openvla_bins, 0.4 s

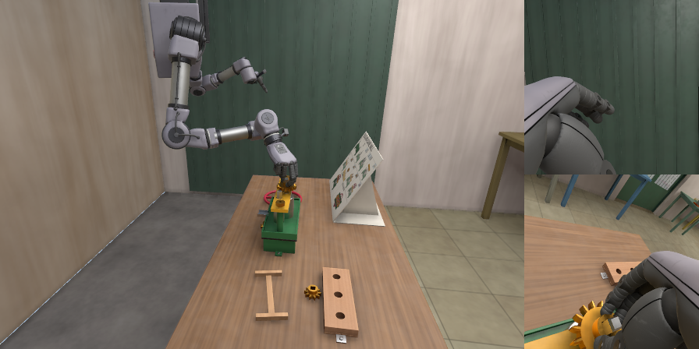R 87 24 1105, 2 93 36, 55 29 -78, 19, tips 14 29 124, 22 63 125, 5 63 125, -12 42 56, -28 39 51. L 6 -538 1890, 50 40 77, 29 76 -58, 96, tips 15 12 123, 26 -105 124, 5 -106 125, -16 -106 122, -40 -102 103. Base. Camera 1429, 0 -93 -36

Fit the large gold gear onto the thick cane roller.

128 136 132 128 128 128 12 128 128 128 128 128 128 128 128 128 128 128 128 128 128 128 128 128 128 128 128 128 255 128 128 128 128 128 128 128 128 128 128 128 128 128 128 128 128 128 128
